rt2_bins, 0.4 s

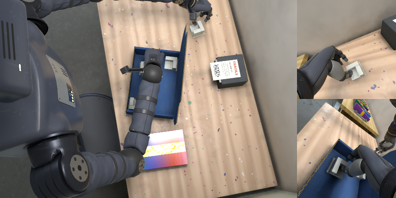R 406 124 51, 0 1 -100, 39 92 1, 3, tips 15 34 124, 16 60 125, 7 45 62, -10 42 56, -22 42 51. L 678 235 58, 0 -21 -98, -100 -2 0, 20, tips 15 -22 124, 15 -71 125, 6 -43 74, -10 -40 66, -22 -39 60. Base. Camera 259 -268 1266, 8 20 -98, 95 -32 1

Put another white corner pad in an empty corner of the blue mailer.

0 127 130 119 130 127 136 255 128 128 128 128 128 128 128 128 128 128 128 128 128 128 128 128 128 111 128 128 130 201 128 128 128 128 128 128 128 128 128 128 128 128 128 128 128 128 128 128
